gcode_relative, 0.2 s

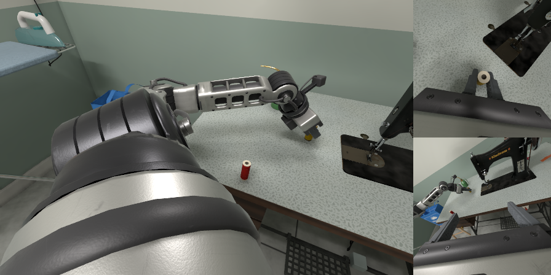R 391 -82 238, 46 80 -38, 79 -57 -24, 110. L 521 401 49, 67 -10 -73, -16 -99 -1, 20. Camera 69 79 421, 26 71 -66, 94 -35 0

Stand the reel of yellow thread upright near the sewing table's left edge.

T2 G91 G1 X-6.5 Y2.3 Z10.0 A0.0 B0.0 C0.0 S0.0
